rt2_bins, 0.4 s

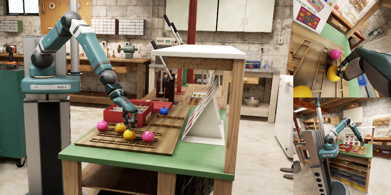R 569 413 916, 2 2 -100, 79 61 3, 1, tips 15 35 124, 16 59 125, 7 44 69. Base. Camera 1797 217 1308, -96 21 -20, 21 98 3

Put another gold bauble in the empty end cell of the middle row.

0 128 128 131 128 128 128 255 128 128 128 128 128 128 128 129 127 128 128 128
